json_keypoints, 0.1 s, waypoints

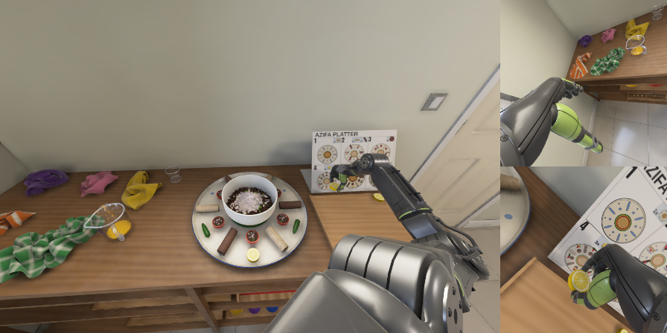R 264 -713 86, -1 -1 -100, 86 -51 0, 25, tips 15 17 124, 14 71 125, 6 43 65, -10 41 58, -21 41 52. L 290 438 469, 0 0 -100, -100 0 0, 96, tips 15 12 123, 21 -106 124, 4 -106 125, -13 -107 122, -28 -104 102. Base. Head -40 37. Camera 86 -57 614, 61 -51 -60, -64 -77 0
{"right": {"points": [265.0, -712.6, 206.0, 244.7, -701.8, 86.1, 283.4, -724.7, 85.9], "thumb": [15.2, 17.3, 124.3], "index": [14.5, 71.1, 125.1], "middle": [6.1, 43.4, 64.8], "ring": [-9.6, 40.9, 58.0], "little": [-21.5, 40.5, 52.4]}, "left": {"points": [289.9, 438.4, 588.9, 231.9, 438.4, 468.9, 347.9, 438.4, 468.9], "thumb": [15.0, 12.0, 123.1], "index": [21.1, -105.7, 124.2], "middle": [4.0, -106.2, 125.3], "ring": [-12.6, -106.9, 121.5], "little": [-28.1, -104.4, 102.2]}, "base": [0.0, 0.0, 0.000], "head": [-0.697, 0.649]}

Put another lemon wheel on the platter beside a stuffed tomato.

{"right": {"points": [343.9, -646.4, 204.9, 329.8, -639.6, 84.9, 357.3, -653.3, 84.8], "thumb": [15.5, 24.6, 123.4], "index": [15.3, 64.1, 124.4], "middle": [6.1, 43.9, 64.3], "ring": [-9.7, 41.1, 57.8], "little": [-21.4, 41.5, 52.5]}, "left": {"points": [289.7, 438.1, 589.1, 231.7, 438.0, 469.1, 347.7, 438.0, 469.1]}, "base": [0.0, -0.4, 0.000], "head": [-0.688, 0.649]}
